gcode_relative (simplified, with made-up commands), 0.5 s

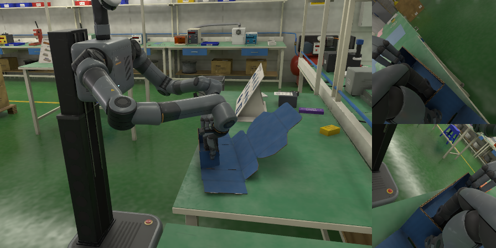R 538 -180 847, 4 0 -100, -48 88 -2, 0, tips 16 39 122, 24 53 125, 6 51 123, -13 49 121. L 492 55 848, 5 0 -100, 8 100 1, 0, tips 16 -43 122, 25 -58 124, 6 -56 124, -13 -54 121. Base. Camera 666 -1320 1413, -18 92 -35, 98 19 -2

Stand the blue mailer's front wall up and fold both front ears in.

T1 G91 G1 X-52.5 Y-3.6 Z-0.2 A0.5 B0.1 C-20.2 S0.0
T1 M100 (ring) 0.0 -1.5 -0.9
T2 G91 G1 X-33.0 Y16.6 Z0.8 A-0.4 B0.1 C9.1 S0.0
T2 M100 (ring) 0.2 3.4 -1.8
